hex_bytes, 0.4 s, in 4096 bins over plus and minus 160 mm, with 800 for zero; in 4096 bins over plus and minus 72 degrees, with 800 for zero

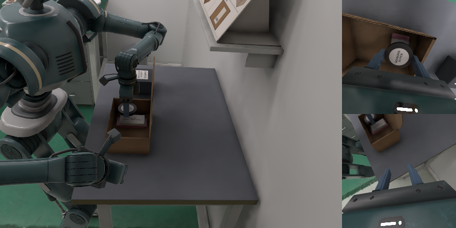R -103 613 513, 19 74 65, 96 0 -29, 46. L -115 702 891, -1 100 1, -3 -1 100, 72. Base. Camera 1605, 5 63 78, 100 -8 0

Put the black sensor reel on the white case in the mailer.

80080080080080080094C7607F39B68077F58013B0800800800
